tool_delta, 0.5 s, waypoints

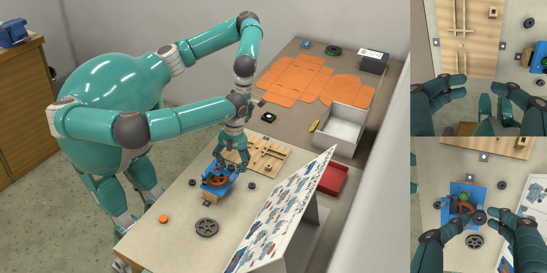R 86 811 836, 0 100 0, 95 0 -32, 29, tips 0 -24 145, 12 22 146, -12 23 147. L 129 798 1033, 0 100 0, -51 0 -86, 36, tips 0 27 129, 12 -25 131, -12 -26 130. Base. Camera 1783, 0 64 77, 100 -1 0

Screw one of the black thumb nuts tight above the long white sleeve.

R499501500500500375499t500501500i500500500m500500500 L500501500500500500501t500500500i500501500m500500500 B500499500
